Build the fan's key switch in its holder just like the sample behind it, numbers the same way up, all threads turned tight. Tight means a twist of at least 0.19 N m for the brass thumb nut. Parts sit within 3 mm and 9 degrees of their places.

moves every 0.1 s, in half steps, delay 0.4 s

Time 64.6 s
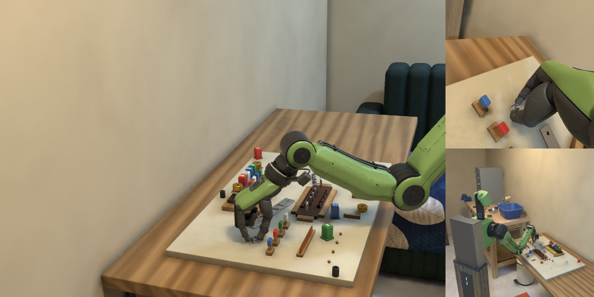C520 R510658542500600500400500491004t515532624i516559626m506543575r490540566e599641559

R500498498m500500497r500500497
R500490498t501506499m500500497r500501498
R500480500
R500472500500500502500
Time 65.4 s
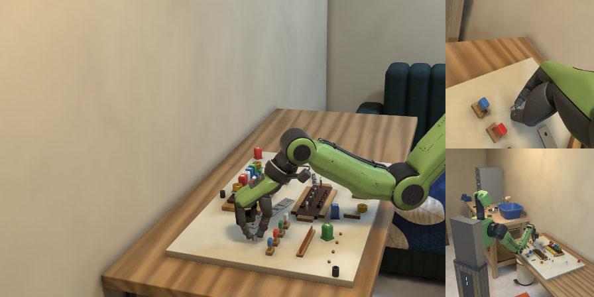C520 R510656542500600500400500491002t515533625i516556626m506544570r490541562e598641558

hold
R500492498e496486498
R500474498e496470498
R500460500e496458498
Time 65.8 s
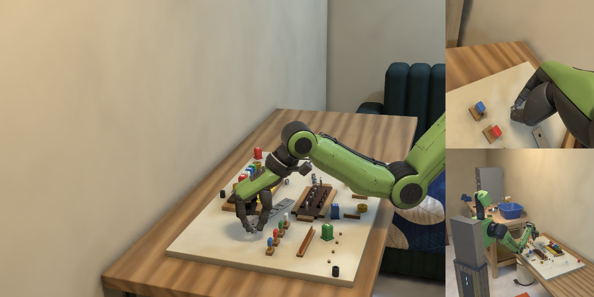C520 R510652542498600500400498491002t515533625i516557626m506544569r490541561e598640558

R502458500e496454500
R500464500e498456500
R500478500e498468500
hold
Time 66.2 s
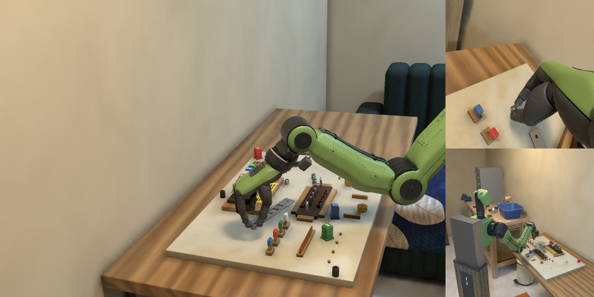C520 R510648542498600500400498491002t515533625i516557626m506544569r490541561e597637558

hold
hold
hold
hold
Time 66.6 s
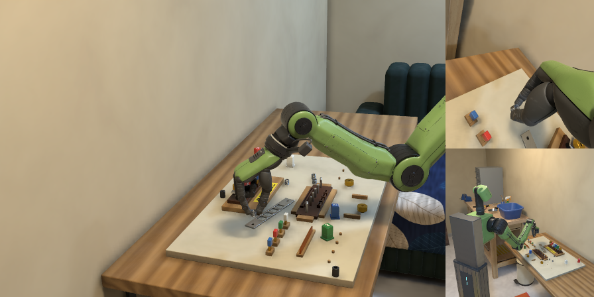C520 R510641542499600500400499491002t515533625i516557626m506544569r490541561e598629558

R525502527498512500500
R550502556496526498500
R569502574496532498500
R573500577498532500500
R575502577500532500500
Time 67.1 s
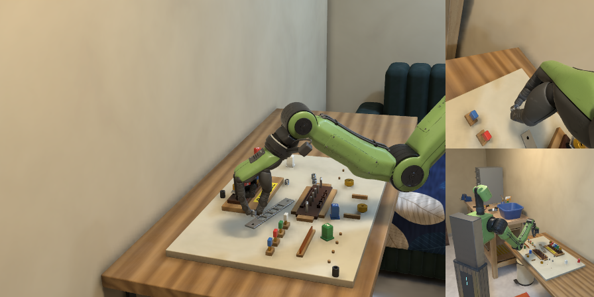C520 R510642542499600500400499491002t515533625i516557626m506544569r490541561e598629558

R575502577502532500500
R575502577504532500500
R575502575506530502500
R571510569506528500500
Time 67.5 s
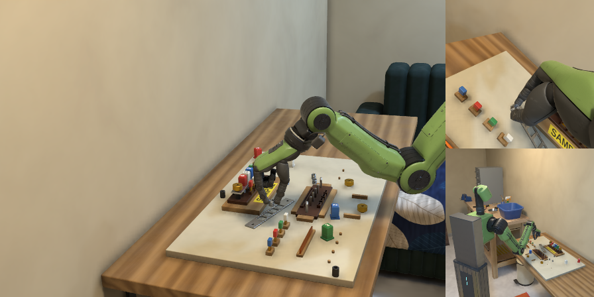C520 R523641556498600498401499512002t515533625i516557626m506544569r490541561e607636569

R562522560506524496500
R537534537504514494500
R515538513
R502526502
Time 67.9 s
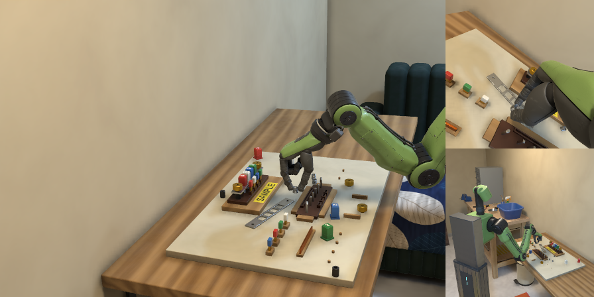C520 R539641572497600500406497535002t515533625i516557626m506544569r490541561e618639586

R500510500500500498500
hold
R498502498
hold
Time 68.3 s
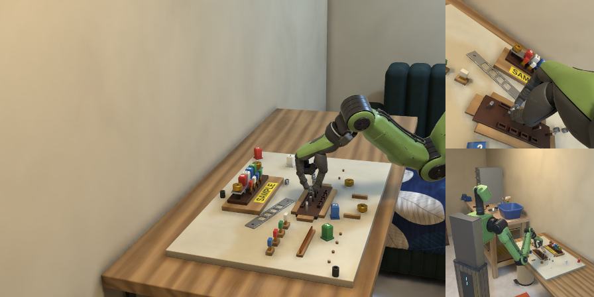C520 R548647581499600503411498545002t515533625i516557626m506544569r490541561e627640595

R498504496
R498506496
R500508498
R500508498
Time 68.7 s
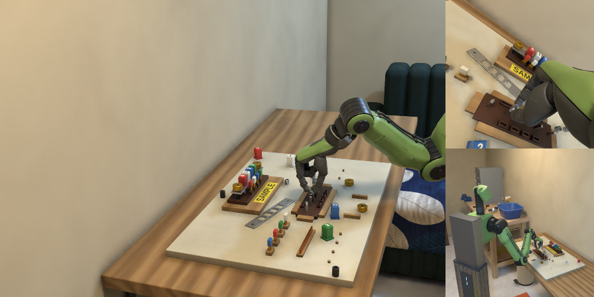C520 R548648581500600503411499545002t515533625i516557626m506544569r490541561e628640595

R500508498
R500508498
R500512498
R500516498500498500500
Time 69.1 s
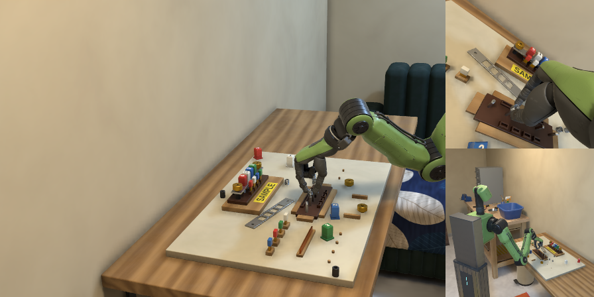C520 R547649581500600503411499545002t515533625i516557626m506544569r490541561e628640594

R500520498
R500520498500498500500
R500518496500498500500
R500518496500498500500
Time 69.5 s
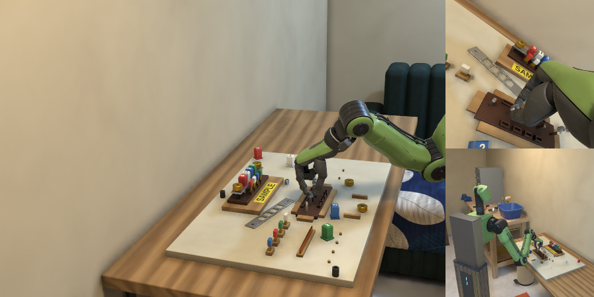C520 R547650581500600503411499545002t515533625i516557626m506544569r490541561e629640595

R500512498500498500500
R500506498
hold
hold
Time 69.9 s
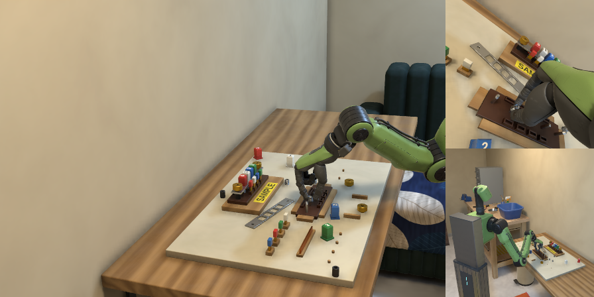C520 R547654581500600503410499544002t515533625i516557626m506544569r490541561e631641595

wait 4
Rt501503499i500497499
Rt500501500i500499500
Rt500498500i500502500
Rt500497500i500503500
Rt500495500i500504500
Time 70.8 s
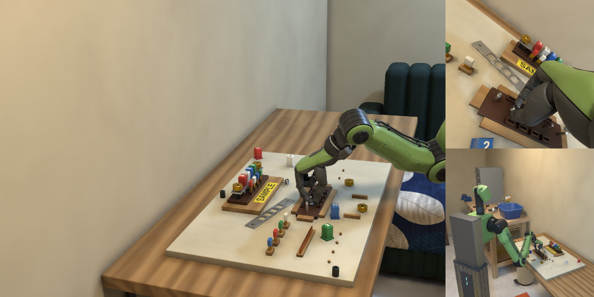C520 R547655581500600503410499543002t515533625i516557626m506544569r490541561e631641595

Rt500493500i499507500m500500501r500500501
Rm500500502r500499503
Rt500493500
Rm500500502r500500503
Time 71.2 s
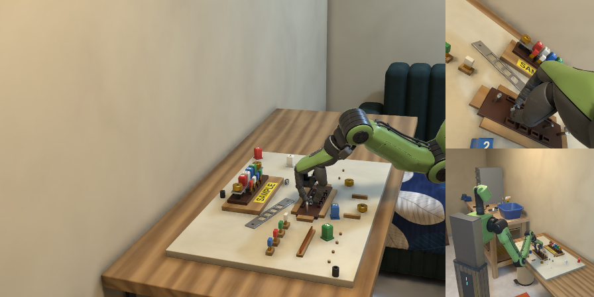C520 R547655581500600503410499543004t515532625i516558626m506544569r490541561e631641594

Rt500493501m500500502r500500502
R502500496t500493501i500500499m500500502
R502494496t500493501m500500502
R502486496502500500500t500493501
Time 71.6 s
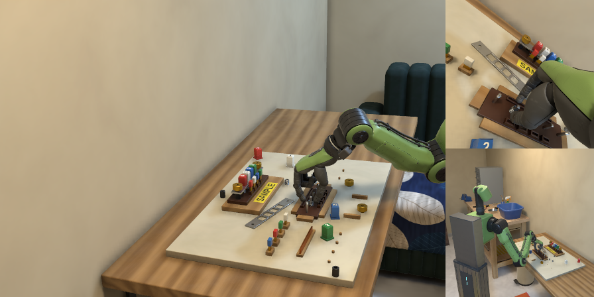C520 R547655581500600503410499543009t515530624i515565626m506544571r490540564e631641594

R500476498502500502500t500502500
R500466498502500504500t500505500
R500458498502500506500
R500464498502500506500t500503500
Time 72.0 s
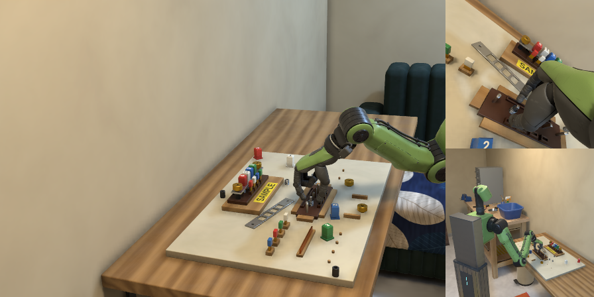C520 R548654581500600503410499543015t515524624i515565625m506544574r490540566e631641594

R500482498
Rt500501500
hold
hold
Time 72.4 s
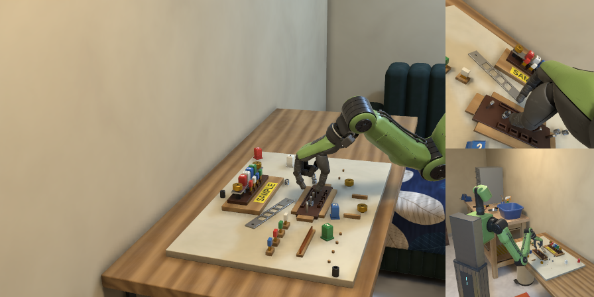C520 R547645581497600504410495543012t515528624i515565625m506544574r490540566e628640595

B500500503
B500500512
B500500526
B500500541
R498504494 B500500553
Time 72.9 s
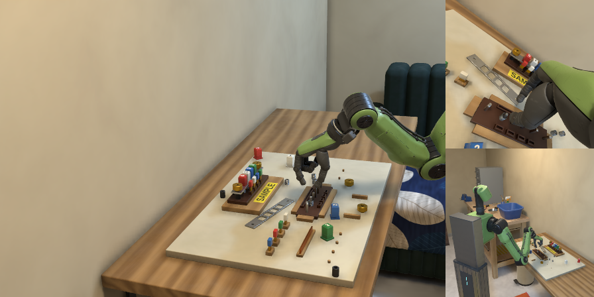C520 R547644581496600505410495543011t515529624i515565625m506544574r490540566e627639596

R498502494500498500500 B500500562
B500500568
R500502498 B500500572
B500500575
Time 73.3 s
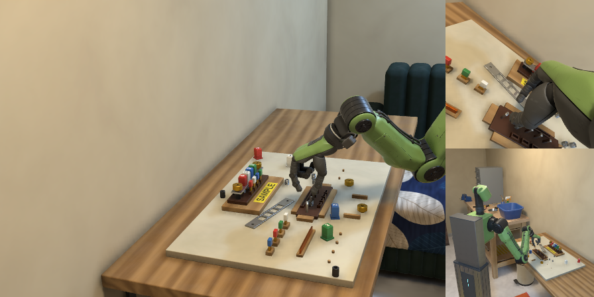C520 R543644569496600504406495535011t515529624i515565625m506544574r490540566e622639592

B500500575
B500500571
B500500565
B500500556
